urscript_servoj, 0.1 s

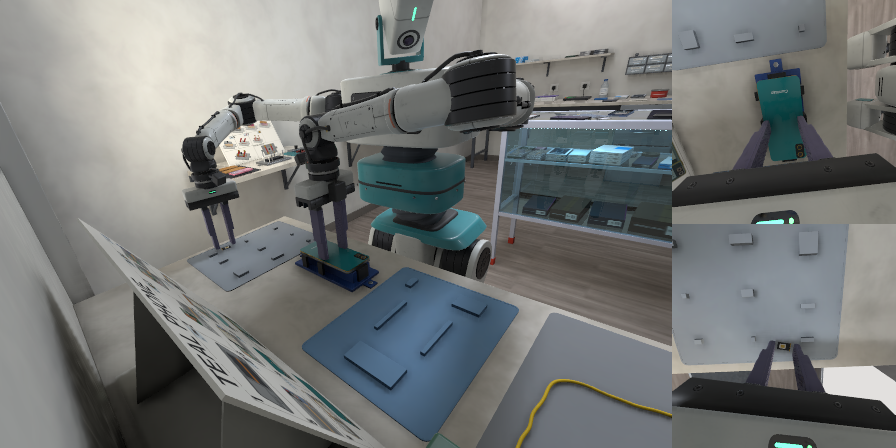R joints 102 58 -113 98 95 -77 -40, 471 -326 21, 0 0 -100, 98 -20 0, 33. L joints 99 16 -100 107 96 -81 0, 368 10 54, 0 0 -100, -100 0 0, 50. Torso joints 343. Base. Camera 798 489 393, -63 -67 -40, -70 71 -10
servoj([1.7862, 1.0046, -1.9704, 1.7091, 1.6584, -1.3399, -0.6977]) # right
rq_move(189) # right
servoj([1.7332, 0.2736, -1.7413, 1.8752, 1.6840, -1.4074, 0.0039]) # left
rq_move(155) # left
set_torso([0.343])
set_base([0.000, 0.000, 0.0000])

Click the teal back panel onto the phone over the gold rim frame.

servoj([1.7666, 0.9996, -1.9731, 1.7045, 1.6481, -1.3222, -0.6951]) # right
rq_move(195) # right
servoj([1.7755, 0.3527, -1.7119, 1.9286, 1.7289, -1.4425, 0.0991]) # left
rq_move(75) # left
set_base([0.000, 0.000, 0.0004])
